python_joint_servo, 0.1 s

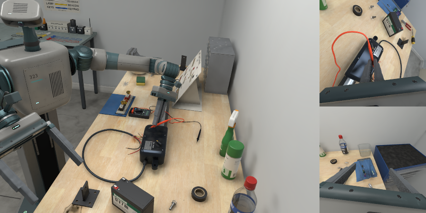R joints 98 59 -74 110 -114 69 44, 736 -321 1253, 81 15 -57, 18 -98 0, 128. L joints 66 60 -52 110 -80 79 -147, 585 259 1047, 15 -53 -83, -27 -83 49, 8. Torso joints 720. Base. Camera 1174 -518 1721, -51 69 -51, 78 62 6
right.servo_j([1.715, 1.036, -1.283, 1.921, -1.998, 1.202, 0.761])
right.gripper.move(0.128)
left.servo_j([1.146, 1.051, -0.911, 1.921, -1.396, 1.384, -2.568])
left.gripper.move(0.008)
torso.move(0.720)
base.move(0.000, 0.000, 0.000)

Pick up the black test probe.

right.servo_j([1.715, 1.036, -1.284, 1.921, -1.998, 1.203, 0.761])
left.servo_j([1.145, 1.052, -0.911, 1.921, -1.396, 1.384, -2.569])
left.gripper.move(0.000)
base.move(0.000, -0.001, 0.018)
